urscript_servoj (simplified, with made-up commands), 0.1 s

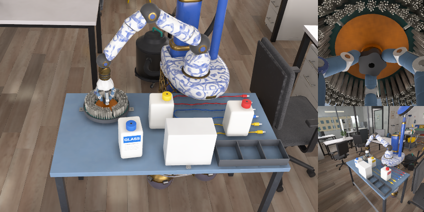R joints 91 49 5 92 -6 40 -144, 82 -510 71, 0 1 -100, 48 88 1, 33, tips 0 -25 146, 23 12 146, -20 11 145. Torso joints 527. Base. Camera 1584 -679 1272, -74 23 -63, 25 97 6
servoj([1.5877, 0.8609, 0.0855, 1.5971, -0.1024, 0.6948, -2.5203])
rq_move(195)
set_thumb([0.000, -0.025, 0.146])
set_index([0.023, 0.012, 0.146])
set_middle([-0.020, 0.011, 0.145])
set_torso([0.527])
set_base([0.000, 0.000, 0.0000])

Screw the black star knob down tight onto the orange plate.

servoj([1.4974, 0.8564, -0.0398, 1.6036, 0.0383, 0.6874, -2.0975])
rq_move(222)
set_thumb([0.001, -0.014, 0.142])
set_index([0.010, 0.002, 0.139])
set_middle([-0.014, 0.007, 0.143])
set_base([0.000, 0.000, -0.0002])
